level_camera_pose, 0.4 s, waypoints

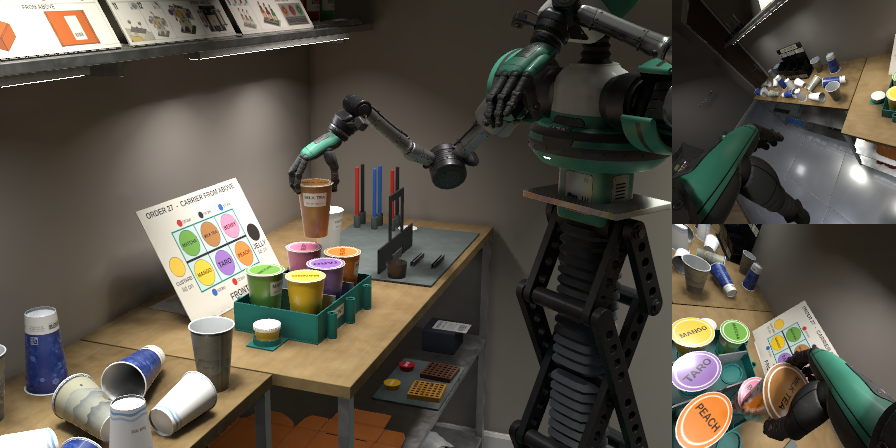R -51 465 2057, -2 100 2, -97 -1 -26, 76, tips 15 3 125, 22 94 125, 4 95 125, -13 91 122, -27 93 108. L 321 225 1560, 0 100 0, 84 0 54, 96, tips 15 12 123, 21 -106 124, 4 -106 125, -13 -107 122, -28 -104 102. Base. Camera 754, 0 26 97, 100 1 0
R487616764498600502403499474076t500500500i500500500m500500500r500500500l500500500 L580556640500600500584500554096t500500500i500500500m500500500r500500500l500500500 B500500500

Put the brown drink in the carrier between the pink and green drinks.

R473619745500600499403499474061t502548492i498471499m501484499r501492500
